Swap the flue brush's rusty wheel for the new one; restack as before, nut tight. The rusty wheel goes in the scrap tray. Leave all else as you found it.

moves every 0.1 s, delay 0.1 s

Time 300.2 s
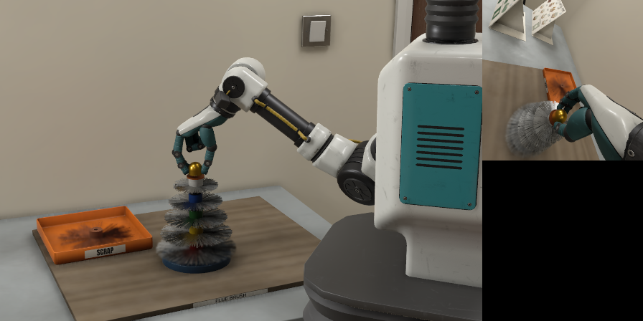C517 R480617630500600500406500535021t514529624i524566625m506564625r490540560l479540554e565607592

R499498499501555500500l500501498
R500498499500555499500
R500498499500556499500r499501499l500501499
R500498499500555499500
R499498499500555499500
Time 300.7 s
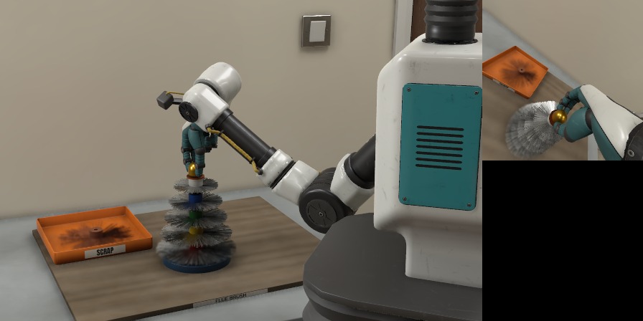C517 R480617630499600500474500597021t514528624i524565625m505563625r490541557l478541552e546614572

R500497499500552499500t504520494r500501499
R500497499501534499500
hold
R500497499
R500497499499500499500
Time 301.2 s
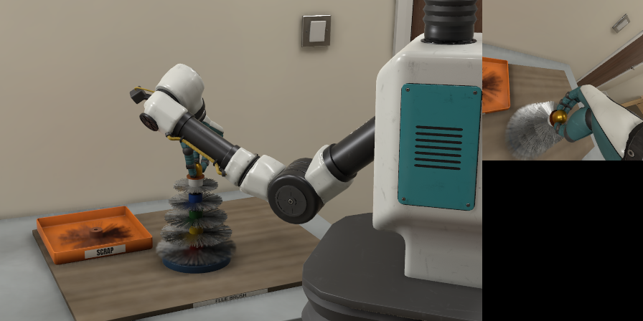C517 R480617629500600501532499595021t513528624i523565625m505563625r490542556l478542551e531607566

hold
hold
R500497499499498500500t502511498i499495499m500497499
R500497499499496500500t500499500i500499500m500499500
R500498499500491500500t500498500i500502500m500502500
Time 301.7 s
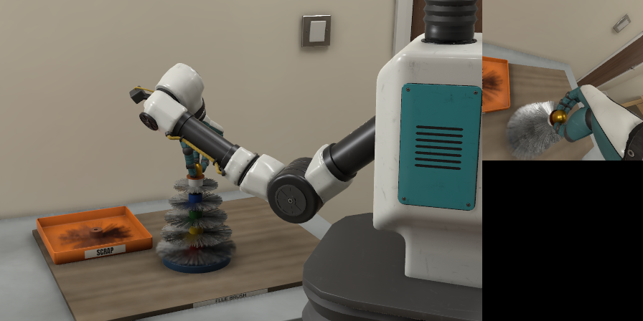C517 R480617629500600500531500595022t513527624i523565625m505564625r490542556l478542551e531607566

R500498499500483500500t500496500i500504500m500504500
R500498498499469500500m500504500
R500498498499456499500i500502500
R501499499500449500500m500502500r500499502l500499502
R501499499500446500500t501500500i500501500m501502500r500499504l501497503
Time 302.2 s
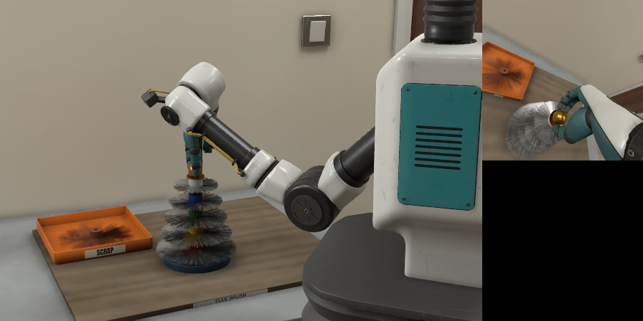C517 R480617630501600500482501598030t513523624i524569625m505568625r490542556l478541551e539611568

R501498499500446500500l501498505
R500498498500447501500t501500500r500499506
R500498498499447501500t501500500l500499503
R501498498499447500500r500500504l500500502
R501498498499447500500r500500502l500500502
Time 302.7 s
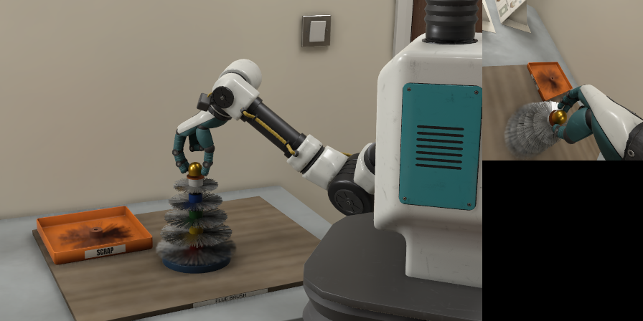C517 R480617630501600501410501544032t515523624i524570625m506570625r490540564l479538557e560611585

R500498499499447501500r500500502
R500498499499448501500l500500501
R500497499499447500500
R501497499499447500500
R500497499499450500500
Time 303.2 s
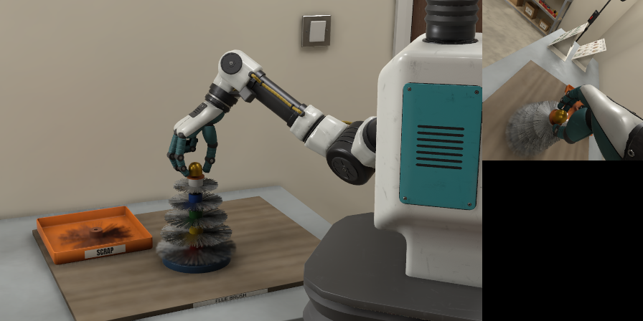C517 R480617630501600501411501455032t515523624i524570625m506570625r490540566l478539559e560599597

R500498498499466501500
hold
hold
hold
hold
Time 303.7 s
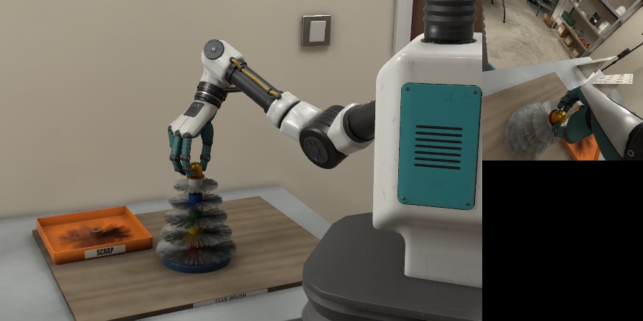C517 R480617630500600500434500425032t515523624i524570625m506570625r490540566l478539559e548591597

hold
R500498498501501500500t500505500i500495500m500495500
R501498498501503500500
R501498499500504500500t500505500i500495500m500495500
R501498499500504500500t500499500i500495500m500495500
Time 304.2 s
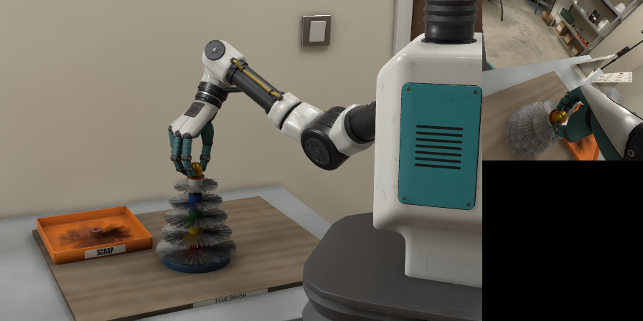C517 R480617630500600500432500426025t514526625i524566625m506566625r490540566l478539559e548591597

R501498498500504500500t501504499i500498499m500499499
R501498498500507500500t502513497i499495498m500496498r500500498l501501499
R501499499500524500500t502521494i499493497m500493496r500500497l501501497
R501498499501542500500t503522494i499491498m499491497r500500497
R501498498501552500500t502514496i499494498m499494498r500500497l501500498
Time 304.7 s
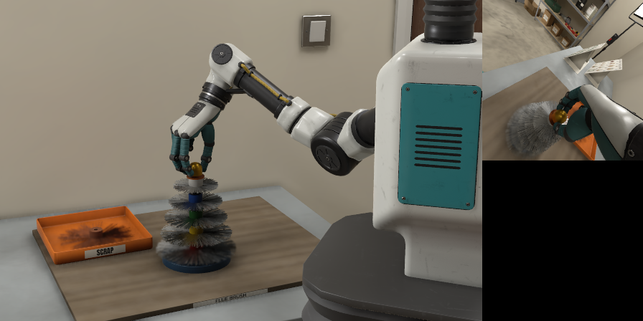C517 R480617630501600500417501445022t514528624i524564625m507564625r490540564l479540557e553594598

R500498498500554500500t502515496i498493498m499493498r500500497l500500498
R500498498500554501500t502517495i498491498m500491497r500500497l500500498
R500498498500555501500t502519494i498490497m500491496r500500497l500500498
R499498499500555501500r500501497l500501498
R499498499500555500500l500501498
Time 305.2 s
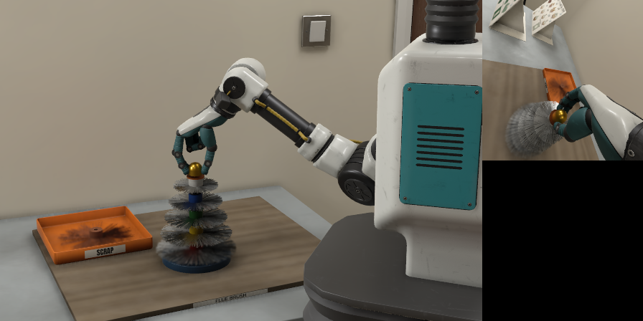C517 R480617629500600500406500534022t514528624i524564625m506565625r490540559l479540554e565607591

R500498499500555499500t503520494i499492498r500501498l500501498
R500498499500555499500
R500498499501555499500
R500498499501555499500m500492497r499501499l500501499
R500498499500555499500
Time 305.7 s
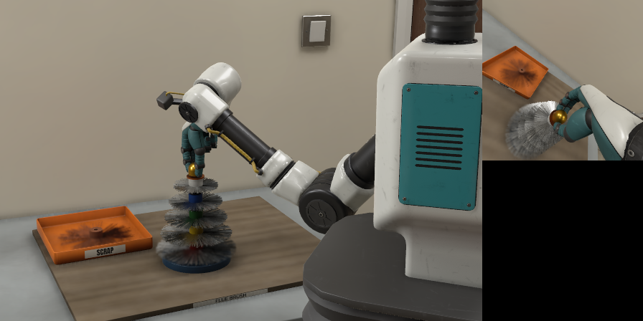C517 R480617629499600500474500596022t514527624i524564625m506564625r490541557l478541552e546614572

R500497499500552499500
R500497499500534499500
R500497499500514499500
hold
hold
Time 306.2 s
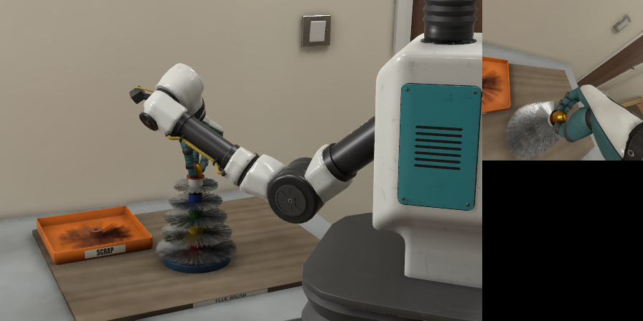C517 R480617629500600500532500595022t513527624i524564625m506564625r490542556l478542551e531607566

R500497499500498499500t503515496i499494498m499493498r500501499
R500498499500496499500t501505499i500498499m500498499r500501500
R500498499500491500500t500499500i500501500m500501500r500499500
R500498499499484500500t500497500i500503500m500503500r500499500
R501498499499469500500t500496500i500504500m500505500
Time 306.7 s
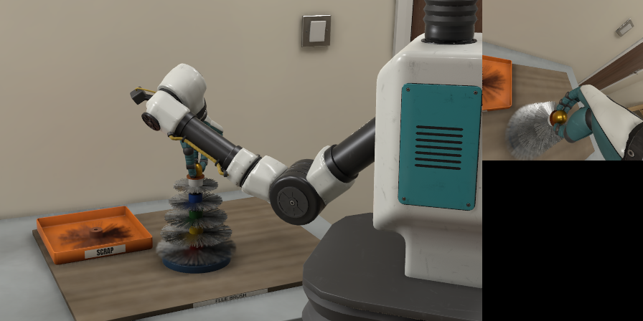C517 R480617630500600501524499597025t513525625i524565625m506565625r490542556l478542551e532607566

R501498499499455499500m500503500
R501498498500448500500t500499500i500503500m500502500r500500501l500500501
R501498498500447500500t501500500r500499504l500499501
R501498498500446500500t501501500m500501500r500499503l501498505
R500498498500446500500t501501500i500501500r500499506l501499503
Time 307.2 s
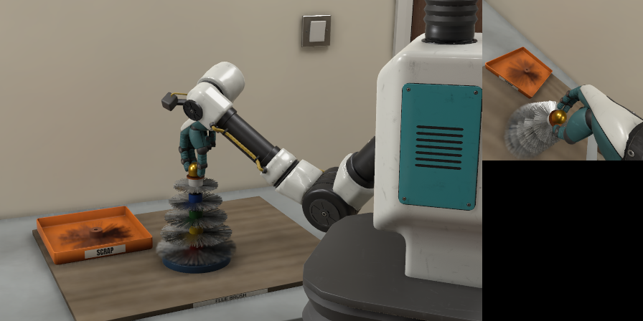C517 R480617630501600500448500585032t514522624i524569625m506569625r490541559l478541552e547614573

R500498498499446500500l501499505
R500498498499447500500r500499503l500499504
R500499498498448500500r500500502l500499504
R500498499498448501500r500500502l500500502
R501498499498447501500l501500501
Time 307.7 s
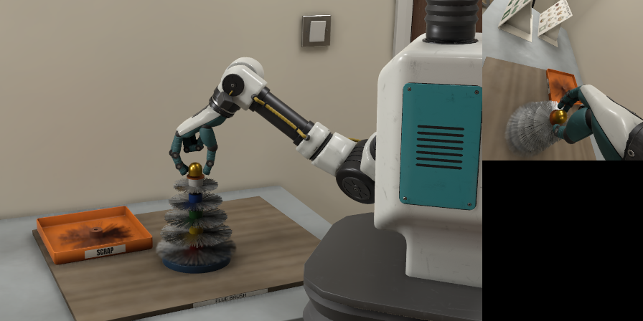C517 R480617629502600501400502509032t514523624i524570625m506570625r490540564l478539559e564606592

R501497499499447501500r500500502
R500498499499447500500r500500501
R500497499499449500500
R500497497499467501500
R501497497500486501500
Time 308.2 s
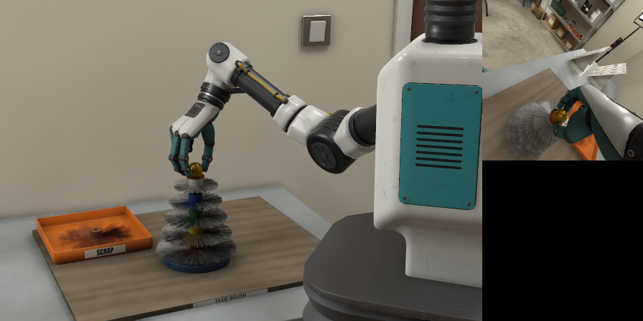C517 R480617630501600500430500429032t514523624i524570625m506570625r490540566l479539560e551593597

R502498499501497500500
hold
hold
hold
R500499498500502500500t501505500i500496500m500495500
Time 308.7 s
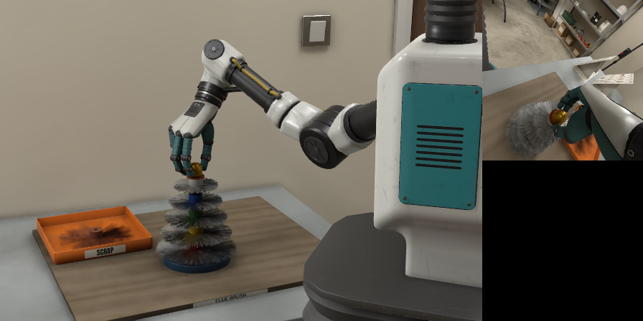C517 R480617630500600500434500425032t514523624i524570625m506570625r490540566l479539560e548591597

R501499498500503500500
R501499498500504500500t500505500i500496500m500495500
R501498499500504500500t500499500i500496500m500495500
R501498499500504500500i500496500m500495500
R501498499501507500500t501503499i499500500m500499499
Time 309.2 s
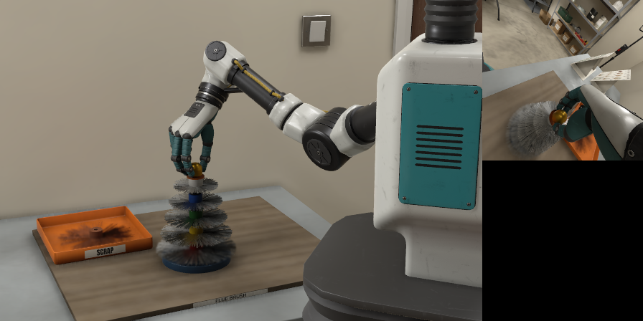C517 R480617629500600500430500428024t514525625i524565625m506564626r490540566l479539560e549592597

R501498499501524500500t501512497i499498499m500497498r500501499l500500499
R502498499501542500500t502519495i499494498m500494497r500500497l500500497
R502498498500552501500t503522494i499491498m500491497
R501498497500554501500t503520494i499490497m499491496r500500497l501500497
R500498497500555501500t504518495m499490496r500500497
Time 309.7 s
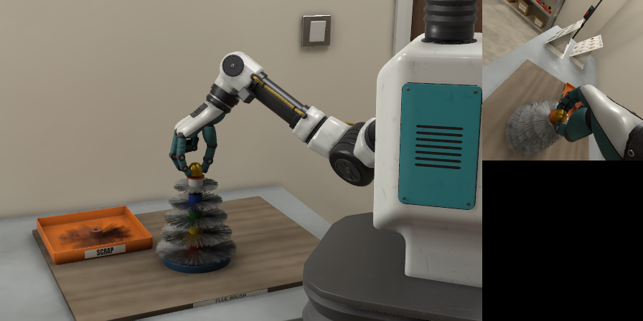C517 R481617630501600500402501478021t514529624i524566625m507564625r490540563l479539557e562599597

R499498497500555500500r500500497l501501498
R499498498500555500500r500500497l500500498
R499498498500556500500
R499497498501555500500t504519494r500501497l500500498
R499498498501556499500
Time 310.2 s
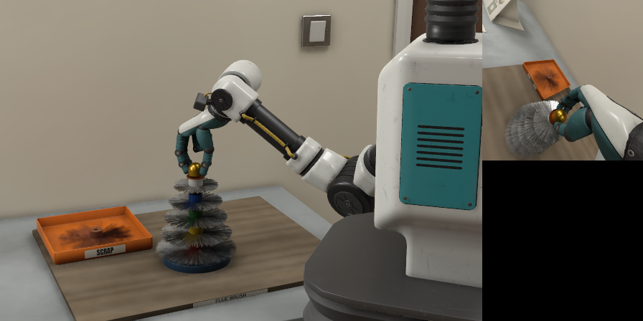C517 R481617630500600499426500567021t514529624i524565625m506563625r490540559l479540554e559612584

R499498498501556499500
R499497498500555499500m500492497r500501499l500501499
R499497499500554499500
R499497499501551499500
R499497498501534499500t504520494r499501499l500501499
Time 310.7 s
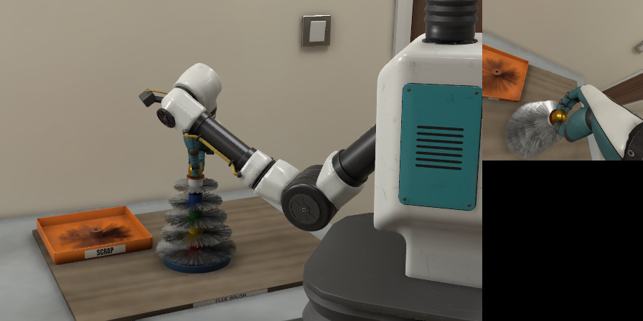C517 R481617629500600499511501599021t514528624i524564625m506563625r490541557l478541552e537611567

R499497499501515499500
hold
R499497499500500500500
hold
hold
R499497499500498500500t503510498i499496499m500496499
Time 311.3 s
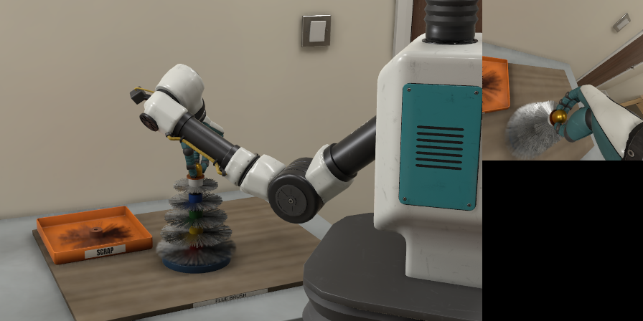C517 R481617629500600500532500595021t513528624i524564625m506563625r490542556l478542551e531607566

R499497499500496500500t500501500i500501500m500500501
R499497499500491500500t500498500i500502500m500502500
R500498499500483499500t500496500i500504500m500504500
R500498499499469499500i500504500m500504499
R501498498499456500500i500502500
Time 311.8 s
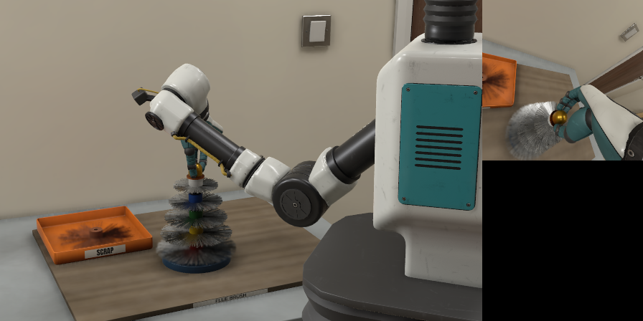C517 R480617630500600500515500599028t513524624i524568625m506567626r490542556l478542551e533608566

R501498498500448500500t501499500i500501500m500503500r500499502l500499501
R501498498500446500500i500501500r500498506l500499503
R500498498500447500500t502500500l501497504
R500498498500447500500l501499505
R500498498500446500500r500500502
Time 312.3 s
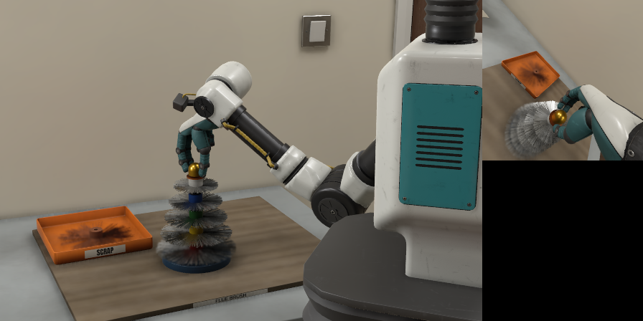C517 R480617630501600500433500574032t514523624i524570625m506570625r490540562l478539555e552614577

R501498498499446500500r500500502l500500503
R501498498499446500500r500500502
R500498499498447501500r500500502l500500502
R500497499498447501500r500500502
R500497500499447501500l501500501
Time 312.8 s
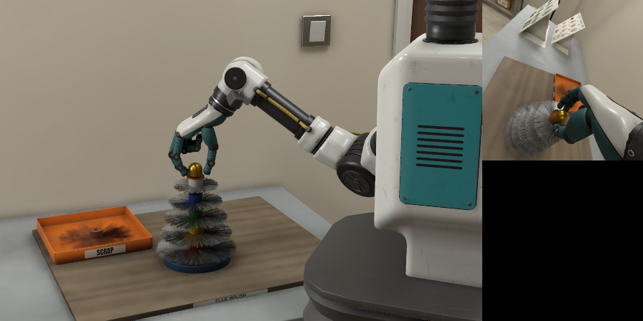C517 R480618629501600501400501491032t515523624i524570625m506570625r490540565l478539559e565604594

R500497500499447500500
R500498499499450500500
R500497497500466501500
R501497497500486501500
hold
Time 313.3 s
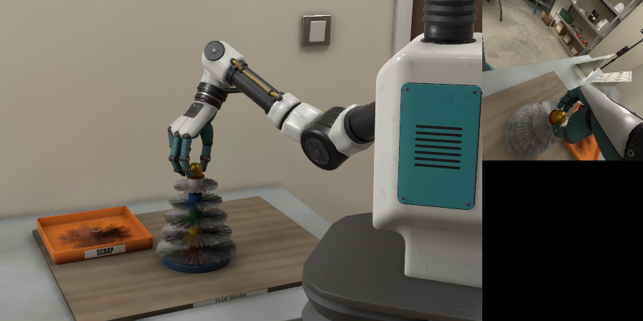C517 R480617629500600500434500425032t515523624i524570625m506570625r490540566l479539560e548591597

hold
hold
hold
R500499498501501500500t500505500i500496500m500495500
R500499499501503500500
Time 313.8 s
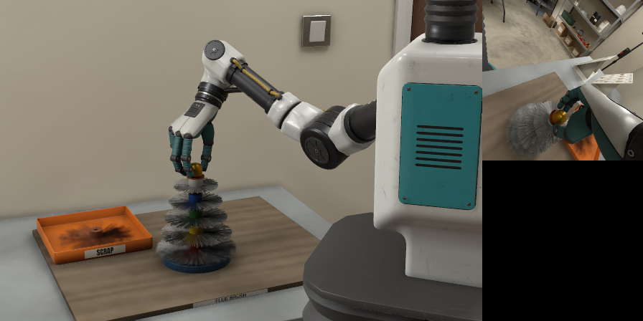C517 R480617629500600500434500425031t515523624i524570625m506570625r490540566l479539560e548591597

R501498499500504500500t500505500i500496500m500495500
R501498499500504500500t500499500i500496500m500495500
R501498498500504500500t500504499i499499500m500498499
R501498499500507500500t501512497i499496499m500495498r500500498l500500498
R501498499500523500500t502516496i499495498m500495497r500500497
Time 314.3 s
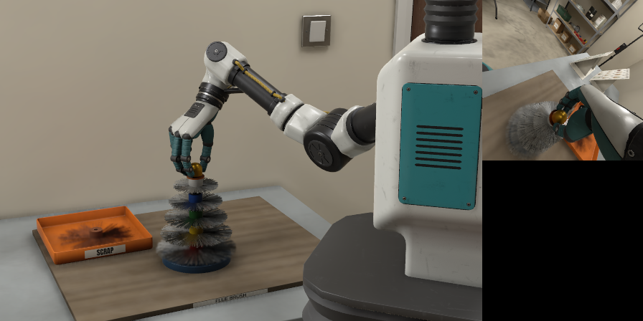C517 R480617629500600500429500430024t514526624i524566625m506565626r490540566l479539559e550592597

R501498499501542500500l501500497
R501498498501552500500i499493498m500494498r500500497
R501498497500554501500r500500497l501501498
R500498498500555501500t503515496i498491498m500492498l500500498
R499498498500554500500t504517495m500491497r500500497l500500498
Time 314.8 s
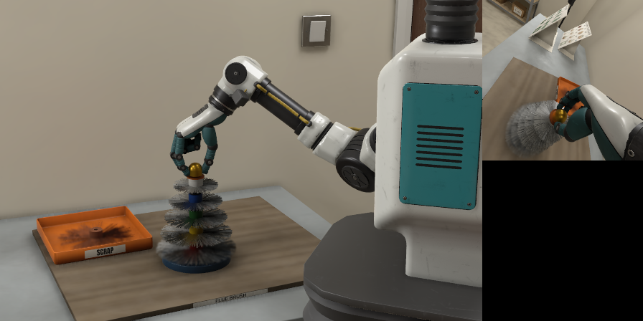C517 R480618630501600500400501497021t514529624i524566625m506564625r490540561l479540556e565602596

R499498498500555500500t504519494i498490497l500500498
R499498498500555500500r500501497l500501498
R500498498501556500500t504520494l500501498
R499497498501555499500l500501498
R499498498500555499500
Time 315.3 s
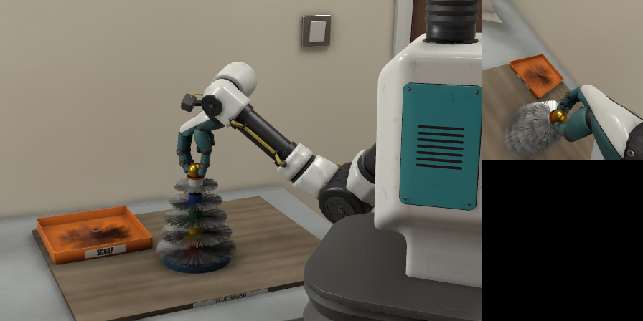C517 R481618630499600500440500580021t514529624i523565625m507563625r490541557l478541552e555614579

R499498498500555499500r500501499l500501499
R499498499500555499500
R499497499500552499500
R499497499501534499500m499492497r500502499
hold
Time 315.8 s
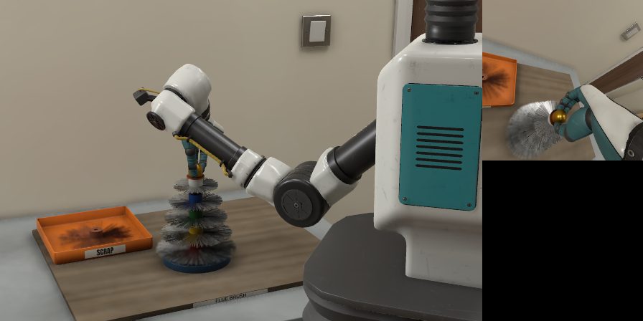C517 R480618629500600500526500597021t513528624i523565625m507563625r490542556l478542551e534609566

hold
R500497499
hold
Rt503510498i500496499m500496499
R499497499499498500500t499500500i500499500m500499500
R499497499499494500500t500498500i500502500m500502500
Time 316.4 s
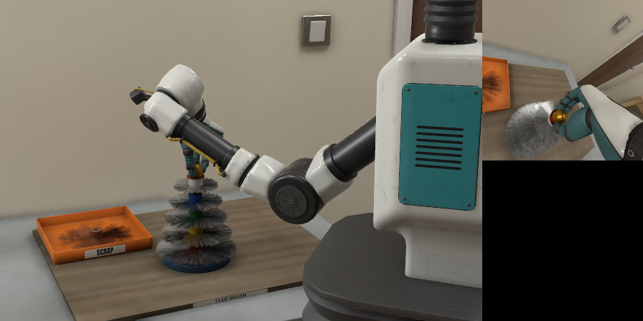C517 R480618629500600501531499595022t513528624i524565625m506563625r490543556l478542551e531607566

R500498499500488499500t500496500i500504500m500504500
R500498498500476499500i500504500m500504500
R500498498499461500500i500501500m500503500
R501498498499451500500t501499500i500501500m500503500r500498502l500499502
R502498499500447500500r500499504l500499503
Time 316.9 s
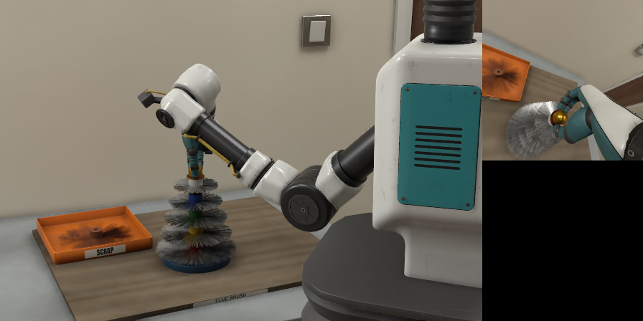C517 R480617630500600500491500600030t513523624i524569625m506568625r490543556l478542551e537611567

R501498498500447500500t501500500r500499503
R500498498500447500500t501500500r500499506l501499505
R500498498500447500500t501500500
R500499498499446500500r500499505l501499504
R501498498499447500500
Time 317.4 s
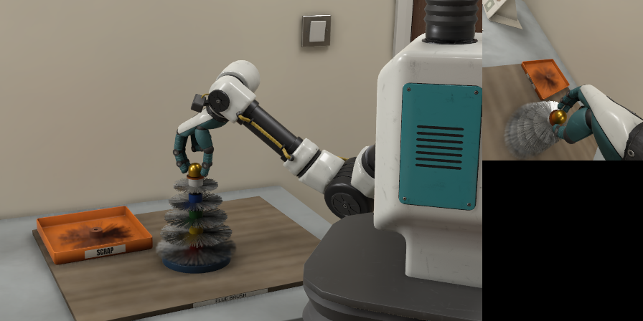C517 R480617630501600501415500553032t514523624i524570625m506570625r490541563l479540557e558612583

R501498499499447500500i500501500
R500498499499446500500r500500501l500500501
R500498499499446500500
R500497499499446501500
R500497499499447501500
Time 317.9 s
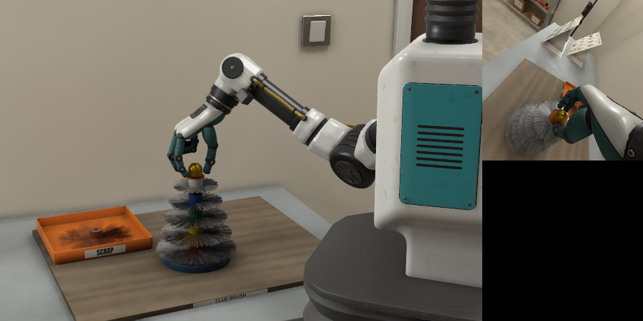C517 R480618630501600501407502464032t514523624i524570625m506570625r490540566l479539559e562600597

R500497498499458501500
R500497497499477500500m501500500
hold
hold
R502498499
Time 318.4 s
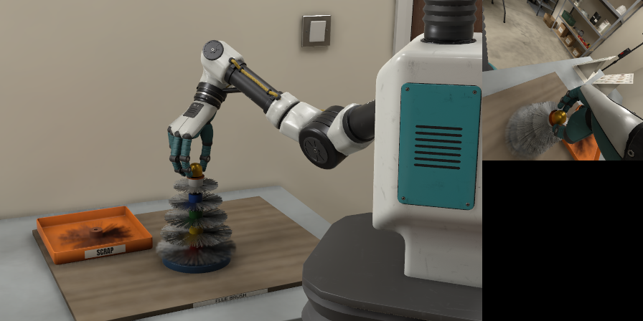C517 R480617629500600500434500425032t515523624i524570625m507570625r490540566l479539559e548591597

hold
hold
R500499499501501500500t500506500i500496500m500495500
R501499499501503500500
R501499498500504500500t500505500i500496500m500494500
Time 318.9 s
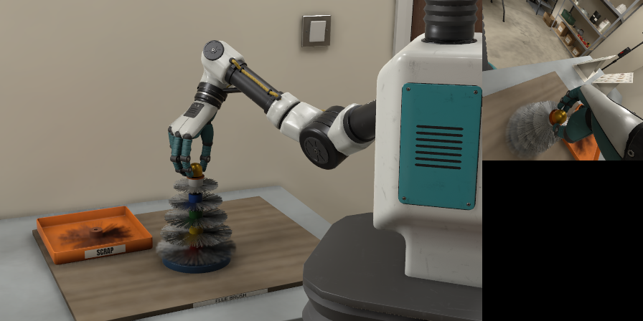C517 R480617630500600500433501425027t515526625i524568625m507567626r490540566l479539559e548591597

R501498498500504500500t501499500i500496501m500499500
R501498498500504500500i500496500
R501498499500507500500t501502499i500499499m500498499
R501498499500523500500t501511498i499497499m499494498r500500499l500500499
R501498500501542500500t501517496i499495498m499492497r500500497l500500497
